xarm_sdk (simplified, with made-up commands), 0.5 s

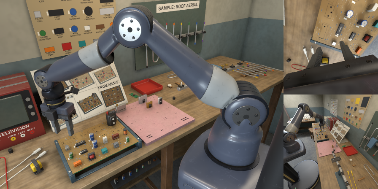R 590 274 100, 0 0 -100, -93 -37 0, 50. Base. Camera -31 540 564, 57 -67 -47, -78 -63 -4
arm.set_servo_cartesian([589.5, 273.6, 100.2, -180.0, 0.0, -68.2])
arm.set_gripper_position(389)
base.move(0.0, 0.0, 0.0)

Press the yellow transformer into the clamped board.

arm.set_servo_cartesian([601.2, 356.8, 87.1, -179.9, -0.2, -88.0])
base.move(0.0, -0.1, 0.0)
